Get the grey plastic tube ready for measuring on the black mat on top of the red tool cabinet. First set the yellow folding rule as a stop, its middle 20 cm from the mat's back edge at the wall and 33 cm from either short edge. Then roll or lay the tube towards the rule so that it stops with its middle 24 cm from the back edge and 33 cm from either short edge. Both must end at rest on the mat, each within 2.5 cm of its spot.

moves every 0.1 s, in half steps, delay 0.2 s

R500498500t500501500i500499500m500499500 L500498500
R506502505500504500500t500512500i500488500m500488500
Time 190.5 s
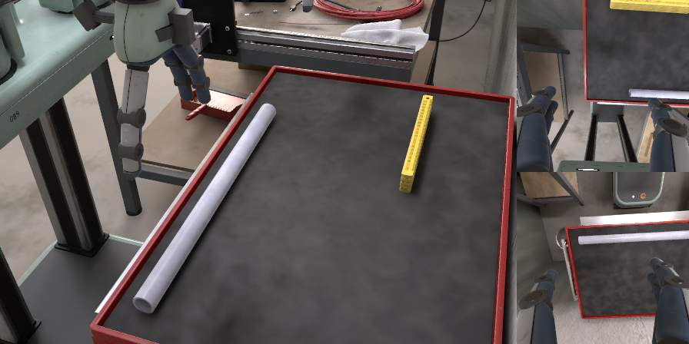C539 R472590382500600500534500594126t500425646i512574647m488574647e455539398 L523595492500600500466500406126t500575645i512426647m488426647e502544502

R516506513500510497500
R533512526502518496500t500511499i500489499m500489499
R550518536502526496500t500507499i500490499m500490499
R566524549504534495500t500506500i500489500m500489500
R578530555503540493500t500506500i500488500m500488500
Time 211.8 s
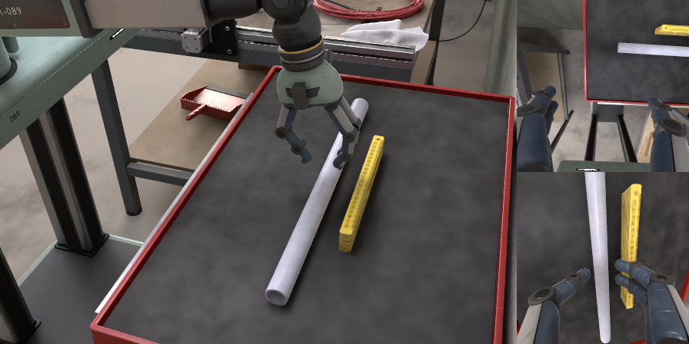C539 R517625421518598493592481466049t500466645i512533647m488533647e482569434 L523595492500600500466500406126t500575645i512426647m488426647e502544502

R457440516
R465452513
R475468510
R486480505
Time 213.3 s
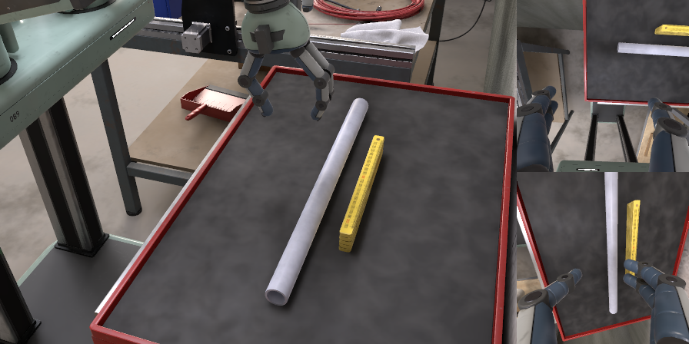C539 R508612424518598493592481466059t500461645i512538647m488538647e474559436 L523595492500600500466500406126t500575645i512426647m488426647e502543502

done
